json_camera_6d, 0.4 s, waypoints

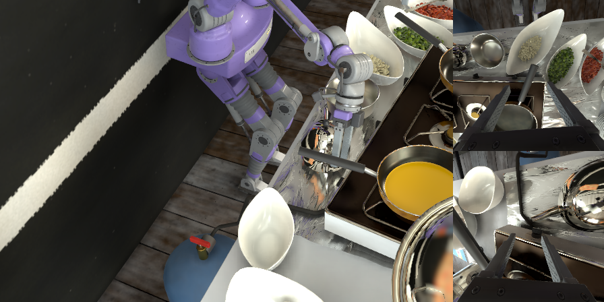R 292 19 1494, -7 92 39, 54 -30 79, 55. L 527 -458 1667, 11 69 72, 45 -68 58, 80. Camera 2022, -11 -69 -72
{"right": {"position": [0.292, 0.019, 1.494], "rotation": [-0.838, -0.268, 0.476, 0.542, -0.295, 0.787], "gripper": 0.055}, "left": {"position": [0.527, -0.458, 1.667], "rotation": [-0.884, -0.261, 0.388, 0.455, -0.677, 0.579], "gripper": 0.080}}

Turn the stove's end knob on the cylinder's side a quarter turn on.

{"right": {"position": [0.301, -0.041, 1.476], "rotation": [-0.838, -0.268, 0.476, 0.541, -0.294, 0.788], "gripper": 0.080}, "left": {"position": [0.527, -0.458, 1.667], "rotation": [-0.884, -0.261, 0.388, 0.455, -0.677, 0.579], "gripper": 0.080}}
